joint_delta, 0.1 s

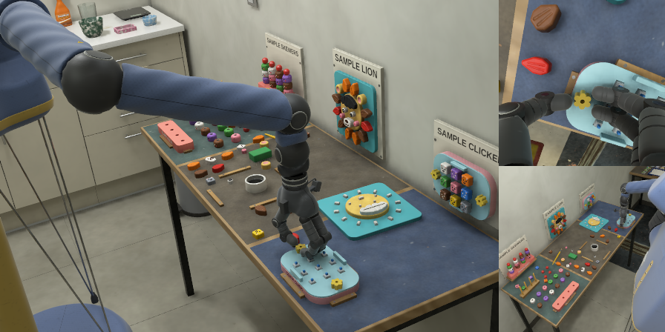R joints 110 106 -130 83 -68 -3 161, 319 -955 831, -1 0 -100, -4 -100 0, 27, tips 0 -25 158, 15 23 160, -15 26 160. Torso joints 815. Base. Camera -621 -1880 1735, 59 67 -45, 71 -70 -11

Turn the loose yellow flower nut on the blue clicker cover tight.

R482497508502508505384499t500500500i500501500m500499500 B500500500
